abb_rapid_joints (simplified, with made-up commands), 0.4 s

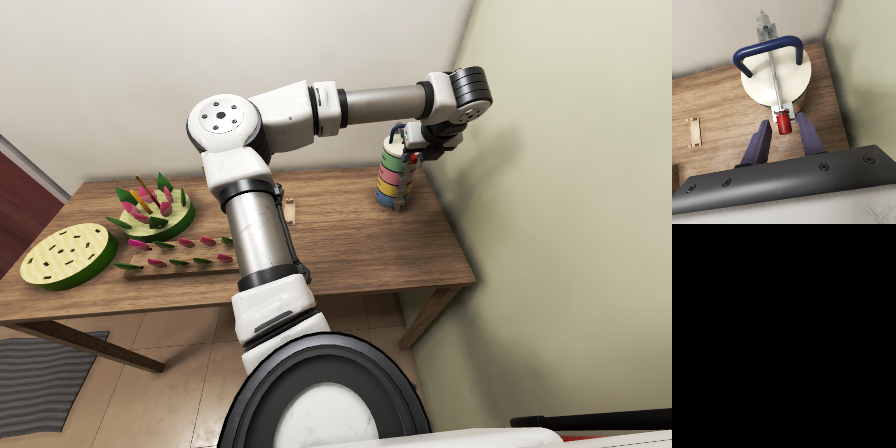R joints -24 109 84 107 101 88 -85, 750 -244 984, 51 1 -86, 1 -100 -1, 36. Torso joints 564. Camera 247 -7 1351, 64 -5 -77, -9 -100 0
MoveAbsJ [-24.3,108.5,83.7,107.0,100.9,87.7,-84.7], v10, fine, tool0;
g_MoveTo 36.0;
Set_torso [564.1];

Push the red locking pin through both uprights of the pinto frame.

MoveAbsJ [-25.7,113.1,75.6,111.9,93.9,93.8,-88.3], v200, fine, tool0;
